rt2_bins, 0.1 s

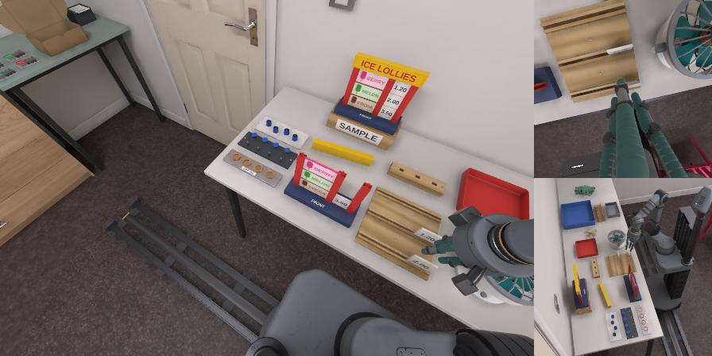R 342 -66 121, 23 1 -97, 49 -86 11, 30. Base. Camera -1 206 670, 46 29 -84, 54 -84 0

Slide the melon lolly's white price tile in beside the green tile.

0 128 126 127 128 128 128 196 128 128 128
